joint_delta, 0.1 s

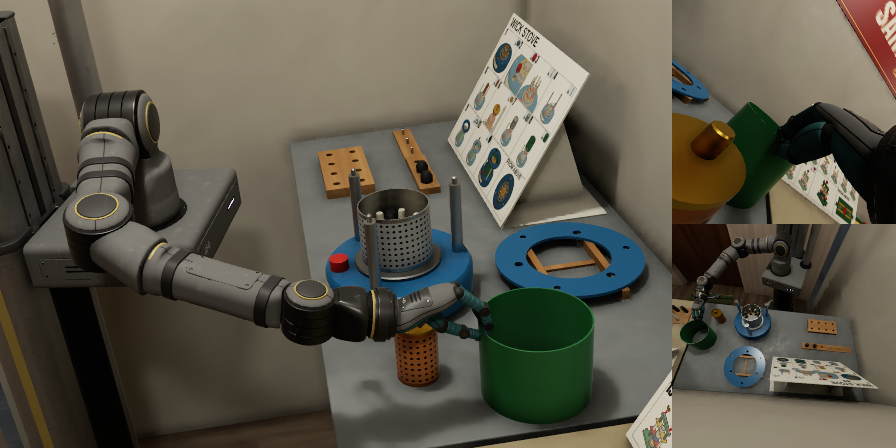R joints 85 101 82 71 -9 24 -91, 602 -296 103, 66 16 -74, 73 12 67, 0, tips 11 35 103, 19 47 105, 4 46 106. Torso joints 566. Base. Camera 613 -1189 734, -17 87 -46, 99 14 -10

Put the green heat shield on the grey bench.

R499502501499500501498501t500498500i500500500m500501500 B500500500
